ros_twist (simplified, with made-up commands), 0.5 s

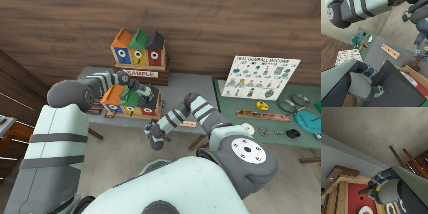R 412 -74 833, 89 -42 -18, 15 64 -75, 6, tips 13 35 103, 20 52 105, 5 55 105, -8 34 54. L 520 -86 978, 16 -9 -98, 45 89 -1, 16, tips 12 -26 104, 19 -55 105, 5 -54 105, -8 -34 56. Base. Camera 114 -24 1518, 50 -19 -85, -35 -94 0

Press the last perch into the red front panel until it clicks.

right_twist: {linear: {x: 0.058, y: 0.030, z: -0.009}, angular: {x: -0.09, y: -0.17, z: 0.01}}
right_gripper: {position: 0.000}
right_thumb: {thumb_x: 0.000, thumb_y: 0.000, thumb_z: 0.000}
right_index: {index_x: 0.000, index_y: 0.000, index_z: 0.000}
right_middle: {middle_x: 0.000, middle_y: 0.000, middle_z: 0.000}
right_ring: {ring_x: 0.000, ring_y: 0.000, ring_z: 0.000}
left_twist: {linear: {x: 0.000, y: 0.001, z: 0.000}, angular: {x: 0.00, y: 0.00, z: 0.00}}
left_gripper: {position: 0.001}
left_thumb: {thumb_x: 0.000, thumb_y: 0.000, thumb_z: 0.000}
left_index: {index_x: -0.001, index_y: 0.001, index_z: -0.002}
left_middle: {middle_x: 0.000, middle_y: 0.000, middle_z: 0.000}
left_ring: {ring_x: 0.000, ring_y: 0.000, ring_z: 0.000}
cmd_vel: {linear: {x: 0.000, y: 0.000}, angular: {z: 0.000}}
